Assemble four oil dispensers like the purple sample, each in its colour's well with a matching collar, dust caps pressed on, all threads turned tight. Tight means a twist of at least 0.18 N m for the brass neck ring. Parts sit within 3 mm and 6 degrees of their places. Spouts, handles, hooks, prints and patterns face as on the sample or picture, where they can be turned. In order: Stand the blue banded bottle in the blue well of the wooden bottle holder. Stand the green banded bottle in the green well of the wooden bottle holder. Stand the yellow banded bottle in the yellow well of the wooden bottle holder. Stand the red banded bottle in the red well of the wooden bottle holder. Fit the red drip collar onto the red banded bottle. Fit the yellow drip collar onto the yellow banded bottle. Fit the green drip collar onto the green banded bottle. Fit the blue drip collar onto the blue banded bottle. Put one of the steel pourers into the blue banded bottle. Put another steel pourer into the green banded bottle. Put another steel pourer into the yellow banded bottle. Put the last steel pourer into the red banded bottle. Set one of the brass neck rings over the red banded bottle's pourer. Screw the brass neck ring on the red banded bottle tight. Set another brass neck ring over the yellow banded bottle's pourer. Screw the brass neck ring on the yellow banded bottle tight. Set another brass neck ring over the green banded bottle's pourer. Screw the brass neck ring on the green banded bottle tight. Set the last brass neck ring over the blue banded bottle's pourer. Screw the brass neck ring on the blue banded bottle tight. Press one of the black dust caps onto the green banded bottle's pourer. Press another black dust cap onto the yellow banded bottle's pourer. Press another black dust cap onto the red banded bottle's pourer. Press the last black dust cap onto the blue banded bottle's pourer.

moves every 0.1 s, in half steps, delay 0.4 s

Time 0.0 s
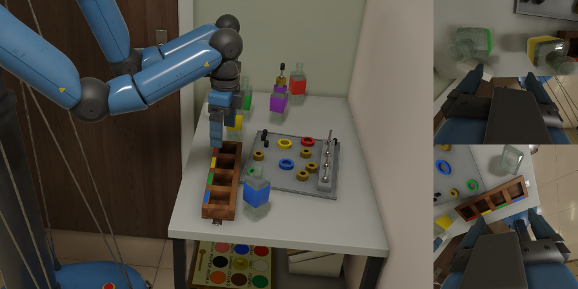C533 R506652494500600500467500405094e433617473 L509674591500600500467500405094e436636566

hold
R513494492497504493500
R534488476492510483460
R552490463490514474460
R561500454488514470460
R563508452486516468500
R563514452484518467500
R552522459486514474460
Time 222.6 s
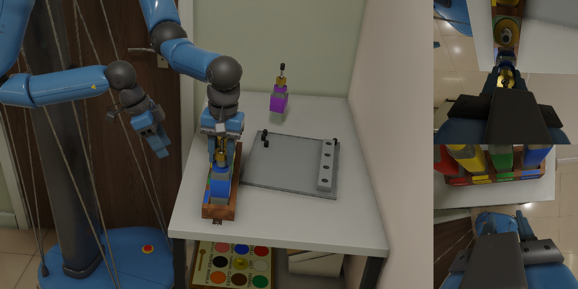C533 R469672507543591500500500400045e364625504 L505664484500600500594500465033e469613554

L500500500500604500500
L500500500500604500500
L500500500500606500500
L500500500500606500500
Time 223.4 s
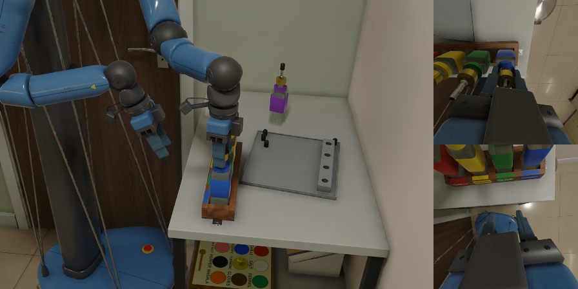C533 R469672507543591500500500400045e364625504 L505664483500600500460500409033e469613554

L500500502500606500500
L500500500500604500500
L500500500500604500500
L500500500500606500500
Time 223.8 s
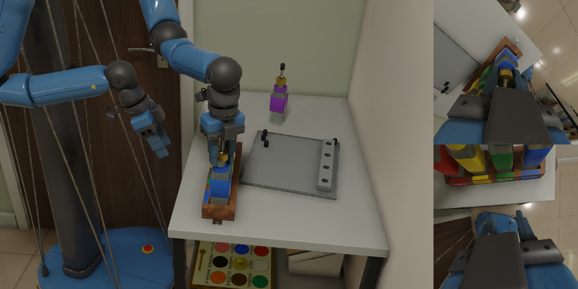C533 R469672507543591500500500400045e364625504 L505664483500600500406500467033e469613554

L500500500500606500500
L500500500500606500500
L500500500500606500500
L500500500500606500500
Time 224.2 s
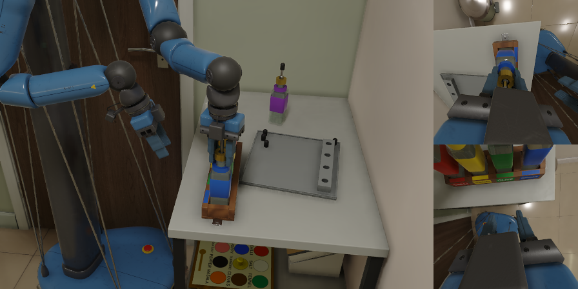C533 R469672507543591500500500400045e364625504 L505664483500600500411500545033e469613554

L500500500500606500500
L500500500500604500500
L500500500500604500500
L500500500500606500500
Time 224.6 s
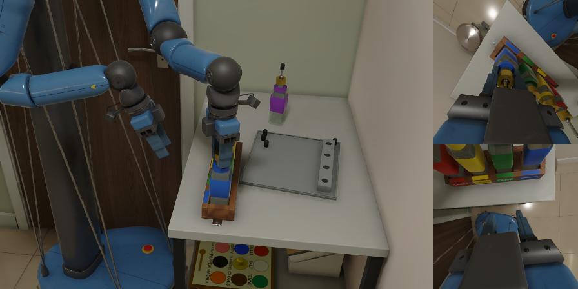C533 R469672507543591500500500400045e364625504 L505664483500600500472500596033e469613554

L500500500500582500512
L500500500500538500500
hold
hold
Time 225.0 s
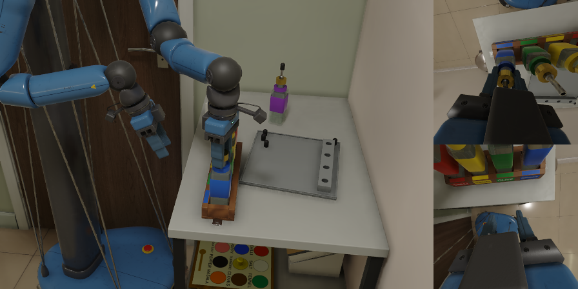C533 R469672507543591500500500400045e364625504 L505664483500600500550500587033e469613554

L500500502500500500500
hold
L500498500
hold
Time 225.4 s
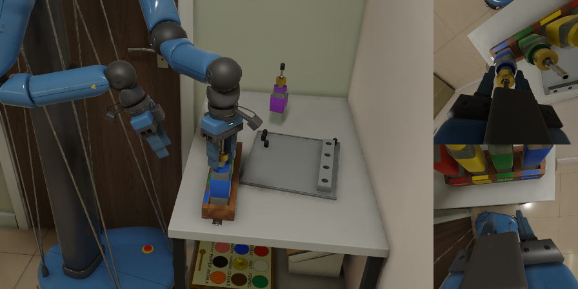C533 R469672507543591500500500400045e364625504 L505664483500600500571500570045e469613554

hold
hold
L500500500500454500500
L500500500500410500500
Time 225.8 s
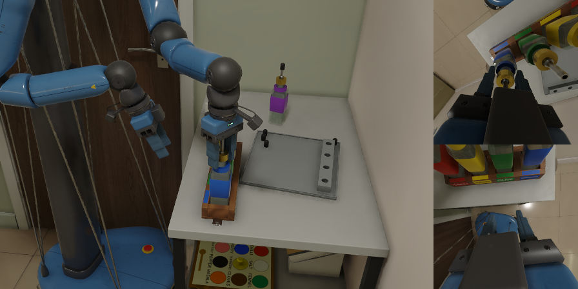C533 R469672507543591500500500400045e364625504 L505664483500600500572500570045e469613554

L500500502500396500500
L500498502500394500500
L500498500500396500500
L500498500500396500500
L500500500500394500500
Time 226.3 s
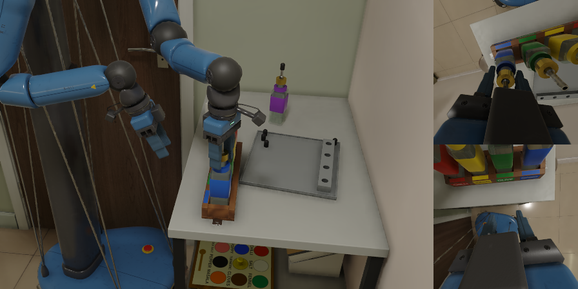C533 R469672507543591500500500400045e364625504 L505664483500600500544500590045e469613554

L500500500500394500500
L500500500500394500500
L500498500500394500500
L500498500500396500500
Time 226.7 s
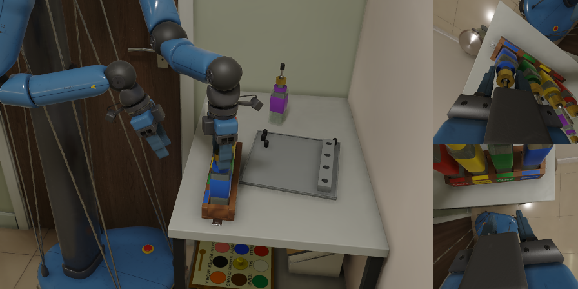C533 R469672507543591500500500400045e364625504 L505664484500600500466500594045e469613554

L500498500500396500500
L500500500500394500500
L500500500500394500500
L498498500500394500500
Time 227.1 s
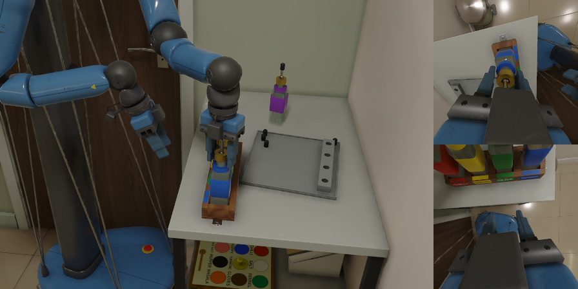C533 R469672507543591500500500400045e364625504 L505664484500600500408500539045e469613554

L498498500500396500500
L500500500500396500500
L500500500500394500500
L500498502500394500500
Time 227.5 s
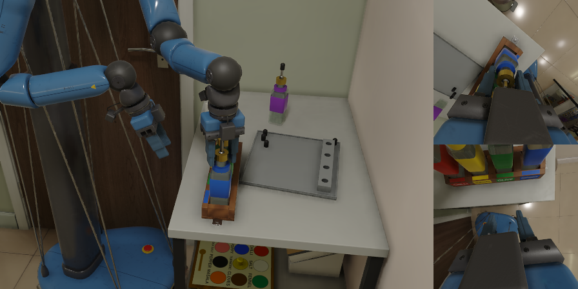C533 R469672507543591500500500400045e364625504 L505664483500600500408500460045e469613554

L500498502500394500500
L500500500498394500500
L500500500498394500500
L500500500500394500500
